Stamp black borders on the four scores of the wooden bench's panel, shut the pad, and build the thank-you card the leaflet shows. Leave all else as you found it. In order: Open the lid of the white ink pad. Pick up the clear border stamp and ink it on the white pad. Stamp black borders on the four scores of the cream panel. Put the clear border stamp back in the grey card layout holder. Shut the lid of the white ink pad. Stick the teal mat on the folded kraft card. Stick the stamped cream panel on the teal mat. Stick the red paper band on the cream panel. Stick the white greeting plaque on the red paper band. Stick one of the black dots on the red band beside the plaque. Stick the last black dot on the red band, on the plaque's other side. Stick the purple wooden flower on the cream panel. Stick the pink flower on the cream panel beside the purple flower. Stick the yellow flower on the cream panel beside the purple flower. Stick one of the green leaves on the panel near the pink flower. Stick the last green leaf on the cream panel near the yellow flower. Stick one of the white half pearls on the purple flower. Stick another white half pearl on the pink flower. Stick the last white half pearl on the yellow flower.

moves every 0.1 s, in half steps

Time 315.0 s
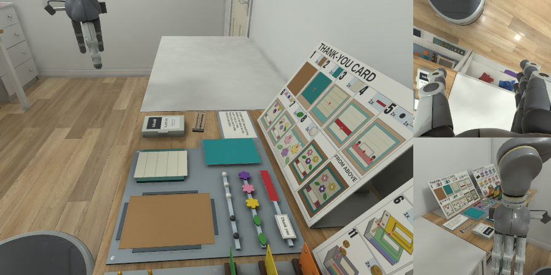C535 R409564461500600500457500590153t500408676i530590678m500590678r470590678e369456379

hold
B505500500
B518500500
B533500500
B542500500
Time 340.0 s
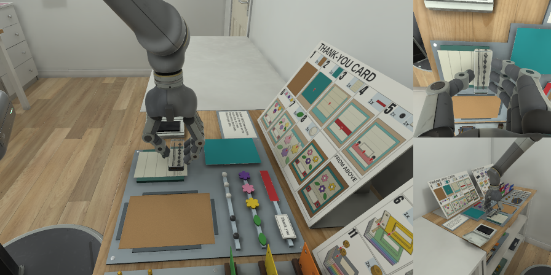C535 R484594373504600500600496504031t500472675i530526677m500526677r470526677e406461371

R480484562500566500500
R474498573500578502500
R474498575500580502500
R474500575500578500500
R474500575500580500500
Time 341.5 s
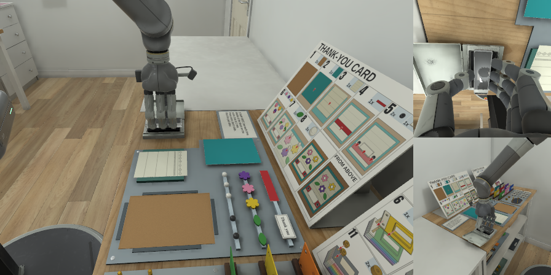C535 R470598414500600497508497400031t500472675i530526677m500526677r470526677e399464397

R501480496500494500500
R502460486500484500500
R506464458500456500500
R513484429500428500500
R517498420500416500500
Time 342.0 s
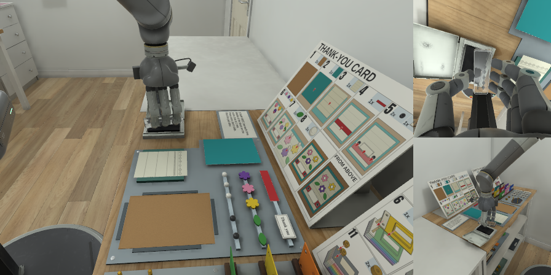C535 R472592406502600497540496408031t500472675i530526677m500526677r470526677e397460389

R514498421500416500500
R512498425500418500500
R512498425500422500500
R514500425498422500500
R513502427498422500500
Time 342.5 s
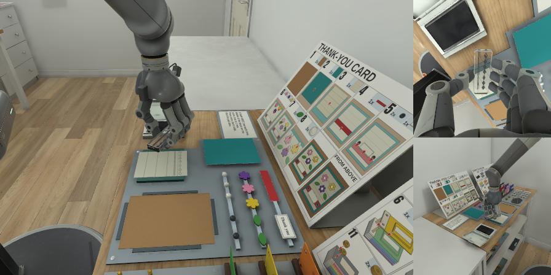C535 R476592384504600499593496464031t500472675i530526677m500526677r470526677e399458376

R513502429500424500500
R511514445500442500500
R504532472500470500500
R501534492498488500500
R500518498
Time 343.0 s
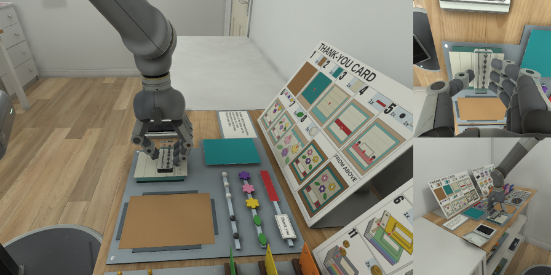C535 R478598373503600500600497508031t500472675i530526677m500526677r470526677e405460371

R500504498500500500500
hold
R500500500
hold
hold
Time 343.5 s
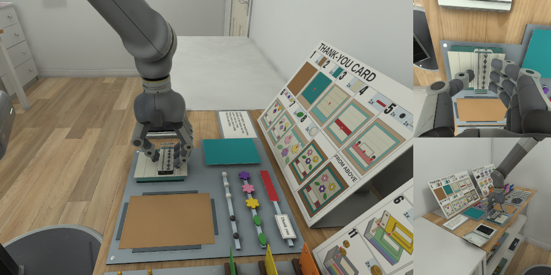C535 R478599372503600500600497508031t500472675i530526677m500526677r470526677e405460371

hold
hold
R500500498
R501502496
R501504496
R500504498
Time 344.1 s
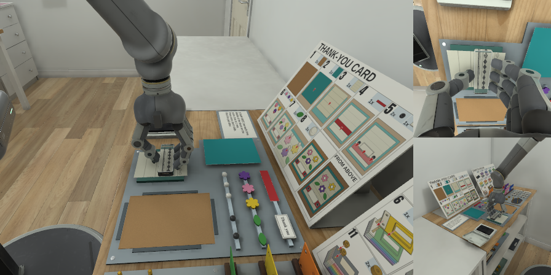C535 R478599372503600500600497508031t500472675i530526677m500526677r470526677e405460370

R500508500
R500510500
R500514500
R500518500
R500518500
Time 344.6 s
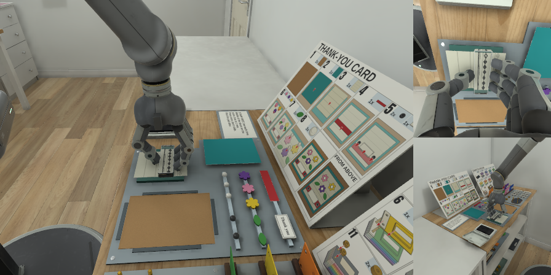C535 R478600372504600500600496508031t500472675i530526677m500526677r470526677e407461371

R500516500
R500508500
R500494500
R500470502500504500500
R498452510500512500500
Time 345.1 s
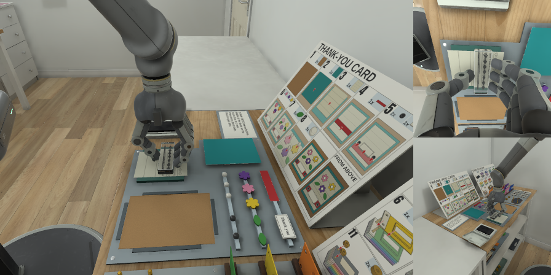C535 R478596372503600500600497505031t500472675i530526677m500526677r470526677e404460370

R492462537500538500500
R488482563500564500500
R486494575500576500500
R486498577500578500500
R486500575500580500500
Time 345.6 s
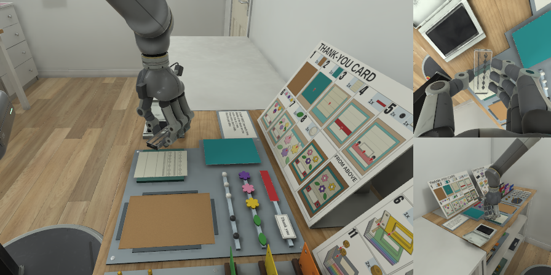C535 R475592390503600498583496444031t500472675i530526677m500526677r470526677e399458379

R486500577500580500500
R486500577500580500500
R486500579500584500500
R485502581502584500500
R488516561502564500500
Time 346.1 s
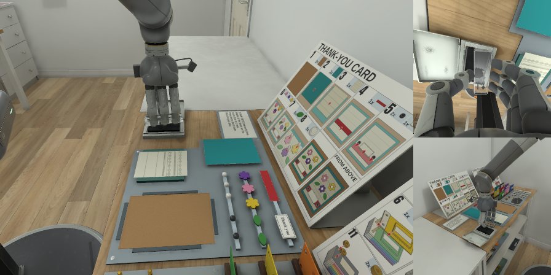C535 R471593412501600497519497402031t500472675i530526677m500526677r470526677e396461392

R493534531500536500500
R498536512500514500500
R500522502
R500510500
hold
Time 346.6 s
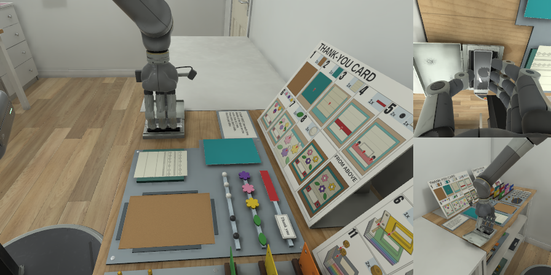C535 R470598414500600496509496400031t500472675i530526677m500526677r470526677e399464397

R500506498500500500500
hold
hold
R501488496500496500500
R499464492500492500500
R501462468500466500500
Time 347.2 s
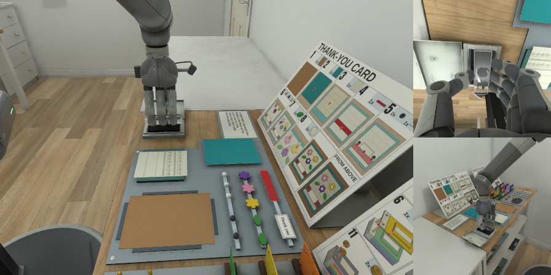C535 R470594413501600496515496401031t500472675i530526677m500526677r470526677e397462395

R500478435500434500500
R502494421500418500500
R502498421500418500500
R502498423500420502500
R501500425500422502500
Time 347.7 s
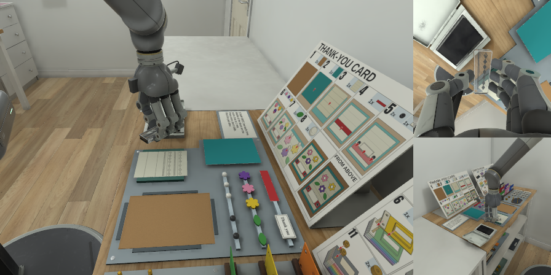C535 R471592392503600498579497439031t500472675i530526677m500526677r470526677e396458381

R502500425500424500500
R501500427500424500500
R501500427498424500500
R502508436498432500500
R500526462500458500500
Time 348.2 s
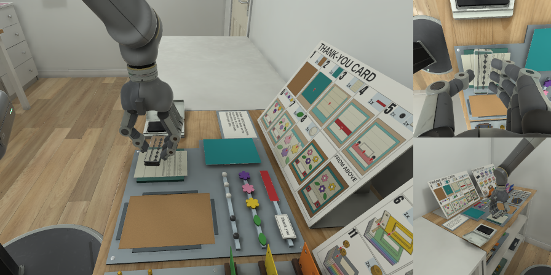C535 R471593374504600500600496499031t500472675i530526677m500526677r470526677e397456371

R500536486500482500500
R501526496
R500510498
R498502500500500500500
hold
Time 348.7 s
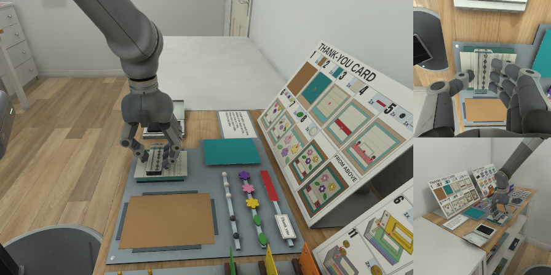C535 R471599372503600500600497507031t500472675i530526677m500526677r470526677e401458370

R500498500
hold
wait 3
R502500498500498500500
R503502494
R501504496
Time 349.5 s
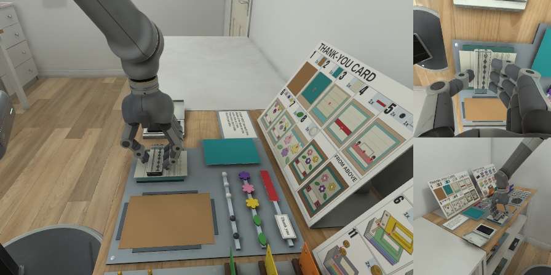C535 R472599371503600500600497508031t500472675i530526677m500526677r470526677e401458370

R500504498
R500508500
R500510500
R500512500
R500518500
